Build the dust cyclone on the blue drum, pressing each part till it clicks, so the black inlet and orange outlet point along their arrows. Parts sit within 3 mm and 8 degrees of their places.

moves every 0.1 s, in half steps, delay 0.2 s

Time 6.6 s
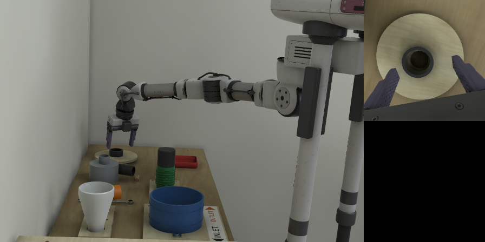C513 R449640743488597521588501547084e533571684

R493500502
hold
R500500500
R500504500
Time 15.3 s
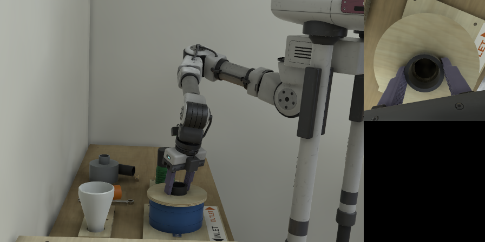C513 R503628593486597521581499559053e516546667

hold
R501502498499500497512
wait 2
R502502501
R502494501498500499540
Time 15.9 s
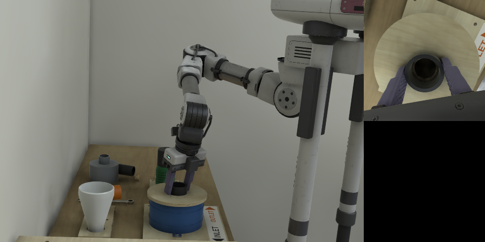C513 R503628593486597521581499559065e516546667

R502478501498502499540
R498460499497504497531
R496442499495504496500
R483434493493506496500
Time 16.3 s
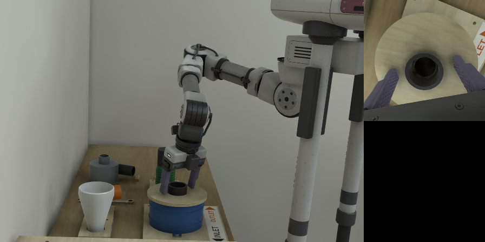C513 R504625593487597519581499558101e517544668

R462432486493506496500e507486504
R438442477493506496500
R420458469493506496500
R408474465493506496500
